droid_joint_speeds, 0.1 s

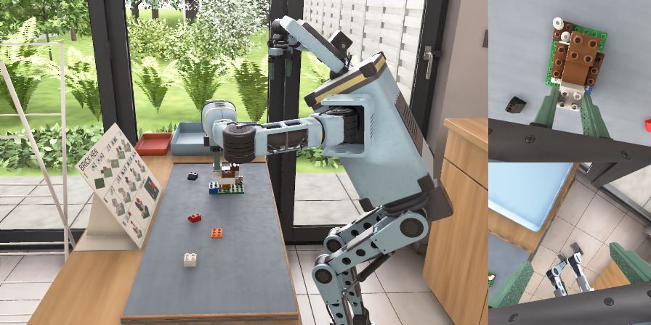R joints 153 55 -87 99 -67 115 -109, 458 -320 1111, 0 0 -100, -38 -93 0, 110. L joints 116 48 -82 105 88 -95 -97, 514 237 867, 0 -1 -100, -45 89 -1, 31. Torso joints 337. Base. Camera -136 1547 1446, 36 -86 -36, -92 -38 0

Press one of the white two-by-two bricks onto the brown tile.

[0.00, 0.00, 0.00, 0.00, 0.00, 0.00, 0.00, 0.00, -0.02, -0.01, -0.01, -0.01, -0.01, 0.00, 0.01, 0.78, 0.000, 0.000, 0.000, 0.00]
